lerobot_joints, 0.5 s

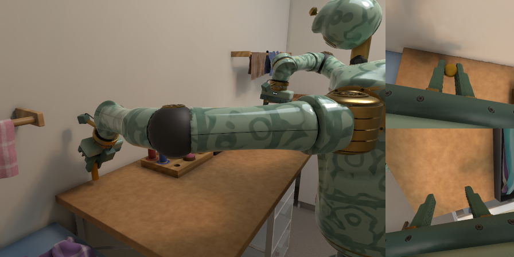R joints 131 55 -102 136 -110 103 -43, 387 -205 1002, 14 0 -99, 99 -1 14, 55. L joints 102 48 -95 69 -119 60 10, 728 376 923, 59 -1 -81, -2 -100 0, 19. Torso joints 244. Base. Camera 48 774 1238, 58 -77 -26, -80 -60 -1
{"right_j1.pos": 131.4, "right_j2.pos": 55.4, "right_j3.pos": -102.3, "right_j4.pos": 136.0, "right_j5.pos": -109.6, "right_j6.pos": 102.5, "right_j7.pos": -42.7, "right_grip.pos": 50, "left_j1.pos": 101.7, "left_j2.pos": 47.8, "left_j3.pos": -95.5, "left_j4.pos": 68.7, "left_j5.pos": -119.0, "left_j6.pos": 59.7, "left_j7.pos": 9.7, "left_grip.pos": 17, "t1.pos": 243.6, "forward.pos": 0.0, "left.pos": 0.0, "turn_left.pos": 0.0}

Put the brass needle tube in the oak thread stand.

{"right_j1.pos": 131.4, "right_j2.pos": 55.4, "right_j3.pos": -102.3, "right_j4.pos": 136.0, "right_j5.pos": -109.6, "right_j6.pos": 102.5, "right_j7.pos": -42.7, "right_grip.pos": 50, "left_j1.pos": 107.5, "left_j2.pos": 53.4, "left_j3.pos": -97.2, "left_j4.pos": 88.3, "left_j5.pos": -127.8, "left_j6.pos": 68.5, "left_j7.pos": 21.7, "left_grip.pos": 0, "t1.pos": 243.6, "forward.pos": 0.0, "left.pos": 0.1, "turn_left.pos": 0.0}
